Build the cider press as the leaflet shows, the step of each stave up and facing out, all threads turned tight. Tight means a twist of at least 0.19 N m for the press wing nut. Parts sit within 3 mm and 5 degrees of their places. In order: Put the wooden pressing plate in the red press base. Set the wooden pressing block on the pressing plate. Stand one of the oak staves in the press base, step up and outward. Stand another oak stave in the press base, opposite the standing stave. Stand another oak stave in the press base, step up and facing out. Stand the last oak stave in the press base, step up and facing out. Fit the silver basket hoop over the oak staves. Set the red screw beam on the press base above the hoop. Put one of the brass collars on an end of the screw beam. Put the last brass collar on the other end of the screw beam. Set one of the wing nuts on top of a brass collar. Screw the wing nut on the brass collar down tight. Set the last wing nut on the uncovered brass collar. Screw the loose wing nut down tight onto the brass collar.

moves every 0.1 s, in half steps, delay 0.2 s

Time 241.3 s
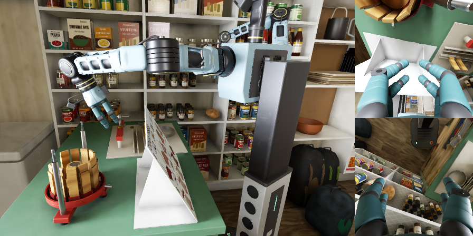C518 R565536577500600500420500440112t519434631i519566631m481566631r481434631e637456567 L441564432542590512469501595019t519518631i519483631m481483631r481517631e490505400

L539540618504580509500
L540538616504580509500
L540538616504580509500
L540538616507578510500
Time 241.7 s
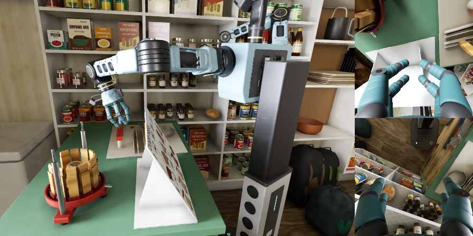C518 R565536577500600500420500440112t519434631i519566631m481566631r481434631e637456567 L447571452538592493516501599019t519518631i519483631m481483631r481517631e483506406

L540538616508578509500
L540540616508578509500
L542540614509580506500
L542538614509580506500
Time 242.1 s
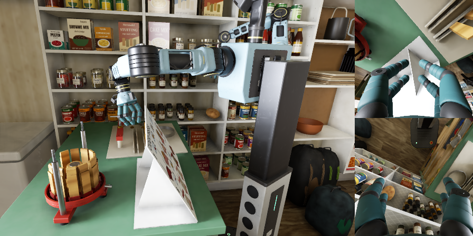C518 R565536577500600500420500440112t519434631i519566631m481566631r481434631e637456567 L453578471527594480558501581019t519518631i519483631m481483631r481517631e474510416

L541538613511578505500
L536534599509568503500e471522582
L529526577509554503500e481518568
L519516550507536503500e489508544
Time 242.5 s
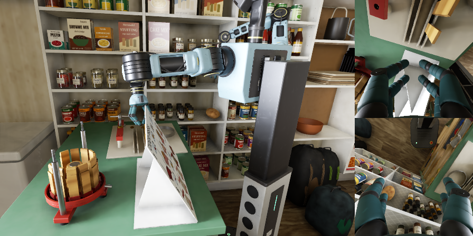C518 R565536577500600500420500440112t519434631i519566631m481566631r481434631e637456567 L459585490513596475589500546019t519518631i519483631m481483631r481517631e467516430

hold
L506502508
hold
L502498499500500500500
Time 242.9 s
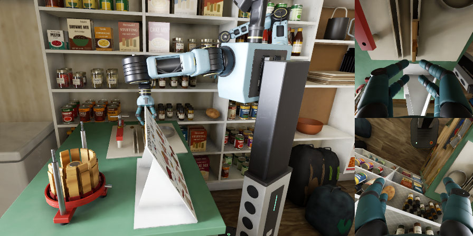C518 R565536577500600500420500440112t519434631i519566631m481566631r481434631e637456567 L462589501505597476597500523019t519518631i519483631m481483631r481517631e464518439

hold
L502500499
L502512499
L501524497
